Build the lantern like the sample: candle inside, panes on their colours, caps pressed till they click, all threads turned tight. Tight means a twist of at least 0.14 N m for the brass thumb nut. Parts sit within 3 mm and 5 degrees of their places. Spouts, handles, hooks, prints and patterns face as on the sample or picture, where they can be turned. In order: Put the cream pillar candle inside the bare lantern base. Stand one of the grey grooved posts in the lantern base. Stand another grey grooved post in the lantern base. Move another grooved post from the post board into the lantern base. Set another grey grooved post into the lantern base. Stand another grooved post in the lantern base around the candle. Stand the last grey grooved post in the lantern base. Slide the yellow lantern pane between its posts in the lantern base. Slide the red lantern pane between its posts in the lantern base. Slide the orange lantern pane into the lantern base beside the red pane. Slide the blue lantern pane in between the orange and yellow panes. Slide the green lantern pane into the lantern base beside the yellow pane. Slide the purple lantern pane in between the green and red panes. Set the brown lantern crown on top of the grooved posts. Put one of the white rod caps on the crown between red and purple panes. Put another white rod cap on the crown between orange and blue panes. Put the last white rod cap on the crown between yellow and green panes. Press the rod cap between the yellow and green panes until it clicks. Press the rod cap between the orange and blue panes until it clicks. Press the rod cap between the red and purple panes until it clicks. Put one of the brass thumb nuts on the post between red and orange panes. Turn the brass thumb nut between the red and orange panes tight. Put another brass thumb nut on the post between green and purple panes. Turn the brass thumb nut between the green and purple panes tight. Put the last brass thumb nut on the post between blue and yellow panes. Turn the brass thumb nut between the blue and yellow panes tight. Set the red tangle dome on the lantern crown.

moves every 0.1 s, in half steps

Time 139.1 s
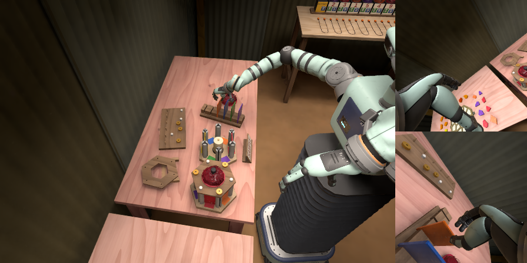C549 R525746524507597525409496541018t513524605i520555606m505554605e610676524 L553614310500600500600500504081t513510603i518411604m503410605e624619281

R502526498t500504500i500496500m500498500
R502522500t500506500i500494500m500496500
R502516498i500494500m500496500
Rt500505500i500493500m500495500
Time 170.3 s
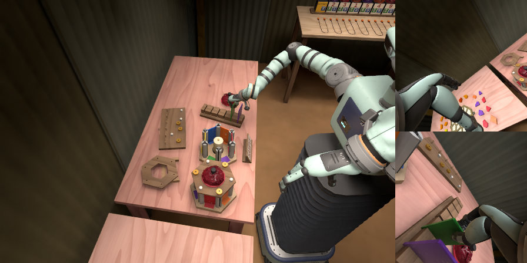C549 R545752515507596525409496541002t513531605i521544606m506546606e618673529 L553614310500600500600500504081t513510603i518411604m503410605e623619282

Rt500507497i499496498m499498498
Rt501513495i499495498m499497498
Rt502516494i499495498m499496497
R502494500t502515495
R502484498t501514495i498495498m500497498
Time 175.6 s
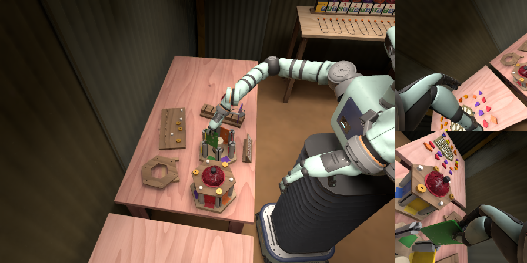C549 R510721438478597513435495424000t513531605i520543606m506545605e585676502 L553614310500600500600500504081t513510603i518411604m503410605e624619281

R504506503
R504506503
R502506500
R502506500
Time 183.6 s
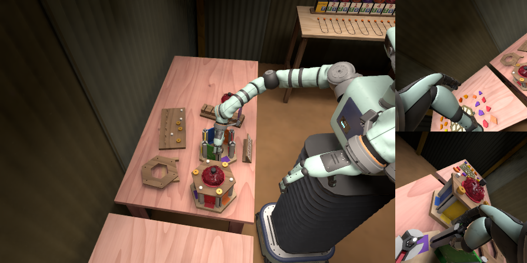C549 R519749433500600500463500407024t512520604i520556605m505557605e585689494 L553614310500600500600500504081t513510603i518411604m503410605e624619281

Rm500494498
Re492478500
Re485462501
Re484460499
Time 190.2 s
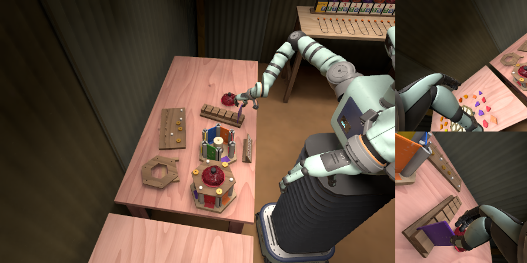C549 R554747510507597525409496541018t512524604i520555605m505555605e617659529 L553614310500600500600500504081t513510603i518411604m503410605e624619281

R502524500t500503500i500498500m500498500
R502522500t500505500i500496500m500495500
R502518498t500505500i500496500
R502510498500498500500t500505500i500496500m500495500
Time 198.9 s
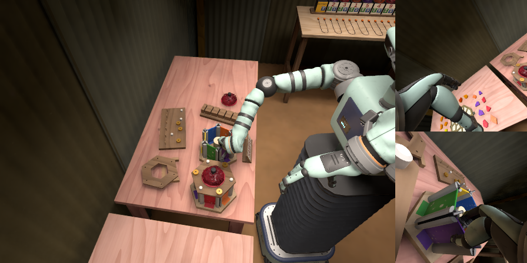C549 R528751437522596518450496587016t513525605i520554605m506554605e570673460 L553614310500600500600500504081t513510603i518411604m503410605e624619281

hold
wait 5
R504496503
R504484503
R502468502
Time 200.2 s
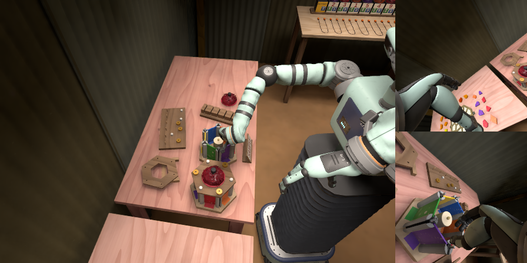C549 R528732437522596517450496586018t513524605i520555605m506555605e569661465 L553614310500600500600500504081t513510603i518411604m503410605e624619281

R504432503
R502458502
R502480502
R502494502
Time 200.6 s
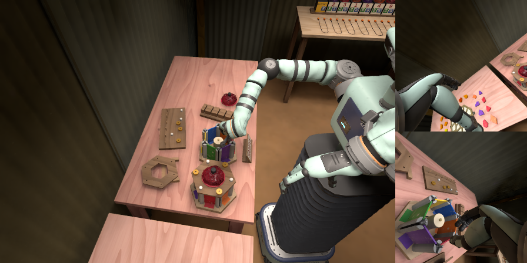C549 R528725437522596517450496586018t513524605i520555605m506555605e570654466 L553614310500600500600500504081t513510603i518411604m503410605e624619281

hold
hold
B501500501
B507498507
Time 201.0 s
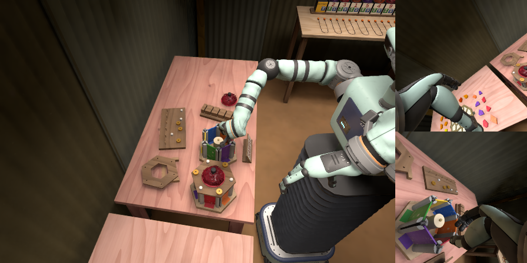C549 R527725437522596518450496586018t513524605i520555605m506555605e569654466 L553614310500600500600500504081t513510603i518411604m503410605e624619281

B520494517
B534489529
B544486538
B549485542
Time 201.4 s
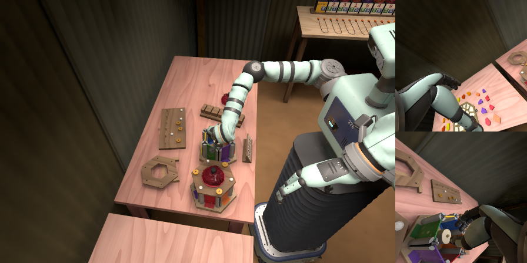C549 R509724429520596520442495581018t513524605i520555605m506555605e551654462 L547614305499600500599501513081t513510603i518411604m503410605e619619283

B550485542
B546487538
B536489530
B522493520
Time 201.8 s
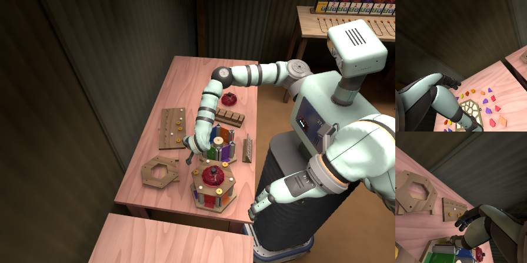C549 R486726418519596522434496575018t513524605i520555605m506555605e525654455 L535615298500600500597500524081t513510603i518411604m503410605e614619284

R520486500 B508498508
hold
hold
hold
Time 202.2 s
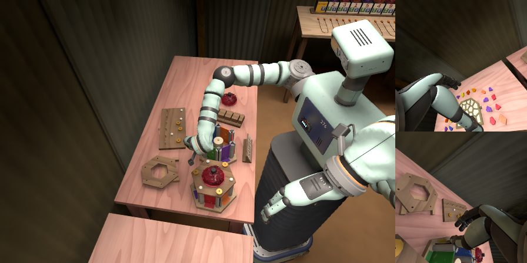C549 R488724417517596522433495574018t513524605i520555605m506555605e522653453 L540614297499600500597501524081t513510603i518411604m503410605e614619284

hold
hold
hold
hold
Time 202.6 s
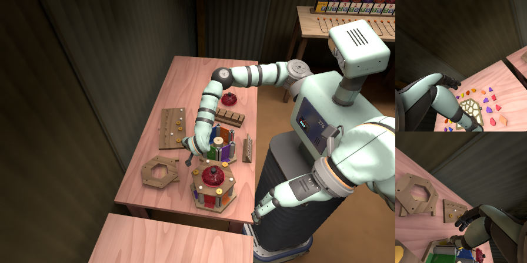C549 R486725417518596522433496574018t513524605i520555605m506555605e522654453 L536615297500600500597500524081t513510603i518411604m503410605e613619284

hold
hold
R504484503500498502500t500498499i500503500m500502500
R495476503498494502500t500492499i500508500m500508500
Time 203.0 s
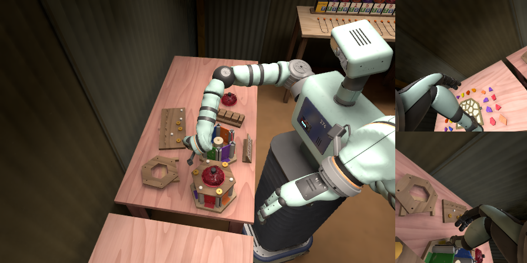C549 R487723417517596522432495573020t513523605i520556605m506556605e522653453 L539614297499600500597501524081t513510603i518411604m503410605e613619284

R482478507498488502500t500487500i500513500m500513500
R471490511496480501500t500483500i500516500m500517500
R459518515493472503500t500485500i500514500m500514500
R450548517493468505500
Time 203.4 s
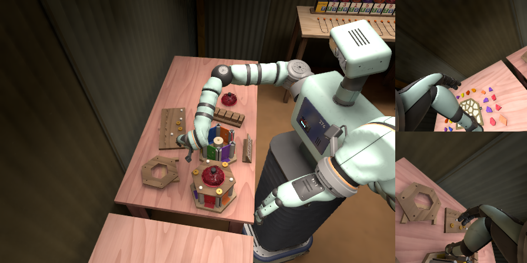C549 R479724418512597521421497561055t512506605i520573605m506573605e522655459 L538614297500600500597500524081t513510603i518411604m503410605e613619284

R450562519491466506500
R450566517489464506500
R452564515489464504500
R459560515491464504500
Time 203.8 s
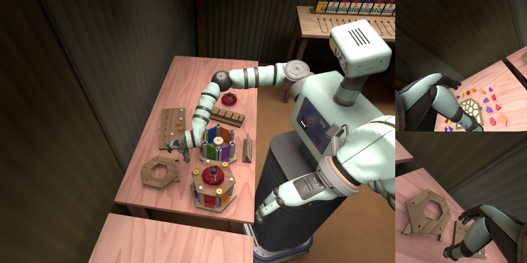C549 R469737421506598517409498542060t512503604i520575605m506575605e522668466 L538614297500600500597500524081t513510603i518411604m503410605e613619284

R465556514489462504500
R471554513489462502500
R478552510489464502500
R482552509487464502500
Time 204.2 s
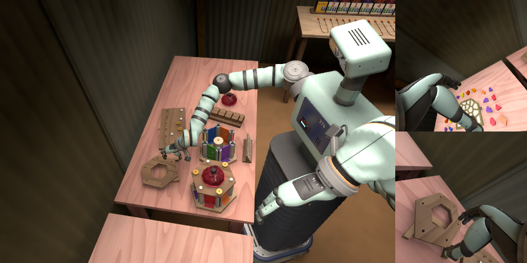C549 R462749423500599511401499516060t512503604i520576605m506575605e524675472 L538614297500600500597500524081t513510603i518411604m503410605e613619284

R486550508488464500500
R491548506490464500500
R495546505490464500500
R497544504490468498500
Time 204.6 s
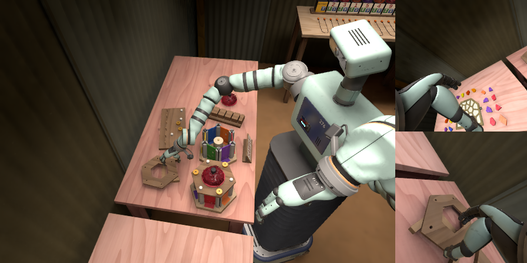C549 R459762424499600503401500485060t512503604i520576605m506575605e526682475 L538614298500600500597500524081t513510603i518411604m503410605e613619284

R500534502492478499500e503516494
R502520502496488499500
R502508500
R504502501
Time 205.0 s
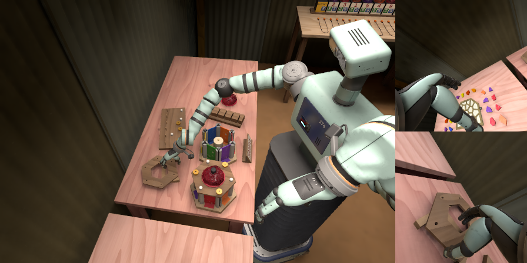C549 R459766424500600500403500477060t512503604i520576605m506575605e527684475 L538614298500600500597500524081t513510603i518411604m503410605e613619284

hold
hold
R500504500
R500512500
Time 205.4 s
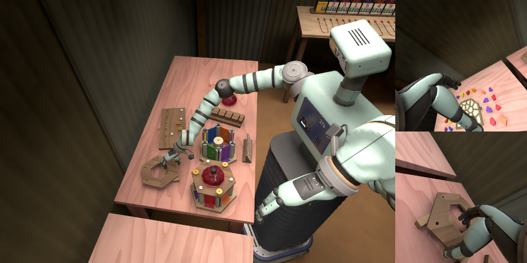C549 R459767424500600500403500477060t512503604i520576605m506575605e527685474 L538614298500600500597500524081t513510603i518411604m503410605e613619284

R500522502
R502526502t500504500i500497500m500497500
R502522500498500502500t500506500i500495500m500495500
R502516500t500506500i500495500
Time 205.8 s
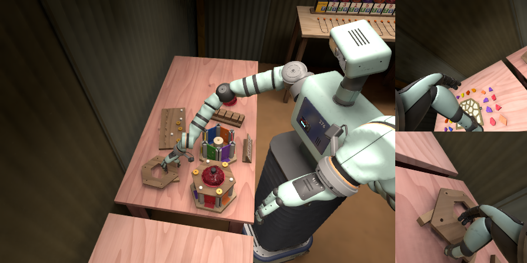C549 R458773424500600500403500477053t513506604i520572605m506572605e528689471 L538614297500600500597500524081t513510603i518411604m503410605e613619284

R504508503t500505500i500495500m500495500
Rt500505500i500495500m500495500
Rt500505500i500495500m500495500
R502496500t500504500i500495500m500495500
Ri499498500m500499500
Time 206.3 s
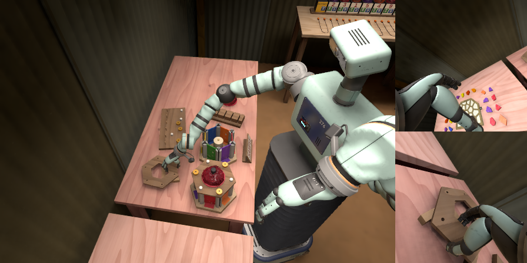C549 R458774424500600499403499477044t513510604i521567605m506567605e528690471 L538614298500600500597500524081t513510603i518411604m503410605e613619284

Rt501512499i499495500m499495499
Rt501520497i499492499m499492498
Rt502522495i499490498m499490497
Rt502523495i499488498m500488497
Ri499487498
R502494502
R502484502t501522495i499488498
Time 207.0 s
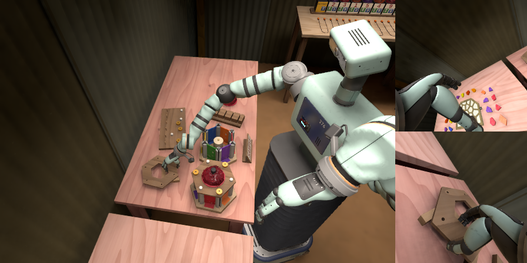C549 R458774424500600499403499477041t513513604i520566605m506566605e528690471 L538614298500600500597500524081t513510603i518411604m503410605e613619284

R502470500
R504446501
R504420501
R502402502e488434532
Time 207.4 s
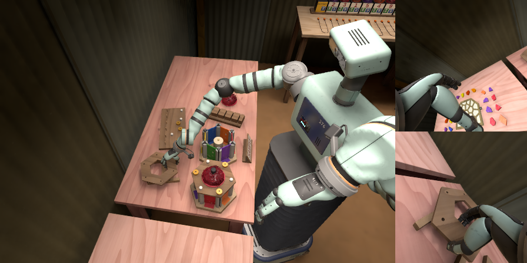C549 R458763424499600499403499477041t512513604i520566605m506566605e527683476 L538614297500600500597500524081t513510603i518411604m503410605e613619284

R504396503e489430528
R504392501e491432525
R504394501
R511402506500498498500
